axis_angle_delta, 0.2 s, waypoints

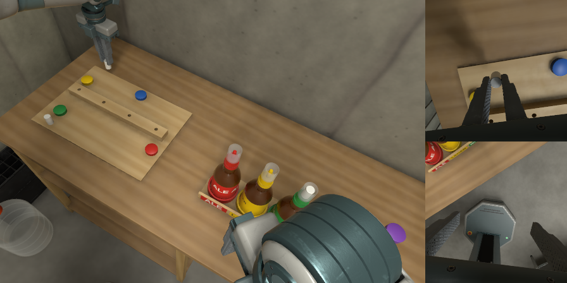R 442 -4 387, 0 0 -100, 0 -100 0, 128. L 349 874 99, 0 0 -100, 63 -77 0, 20. Base. Camera 334 -5 848, 28 48 -83, 92 -37 10

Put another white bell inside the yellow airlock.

right position: 0.0 0.0 0.0; rotation: 0.56 -0.81 -0.17 0.1
left position: 0.0 0.0 -0.1; rotation: -0.99 -0.15 -0.02 0.2; gripper: 0.0
base: 0.0 0.0 0.0
